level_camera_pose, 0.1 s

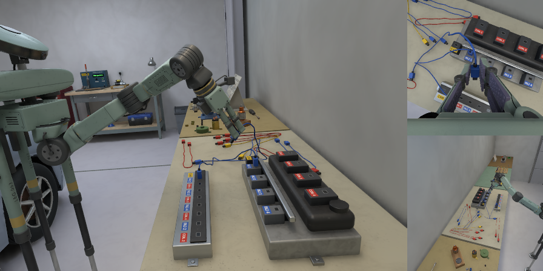R 76 218 775, 50 84 21, 39 0 -92, 18. Base. Camera 447, -2 29 96, 100 8 0
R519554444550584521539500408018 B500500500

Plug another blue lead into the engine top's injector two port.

R525548439563575519529500404000
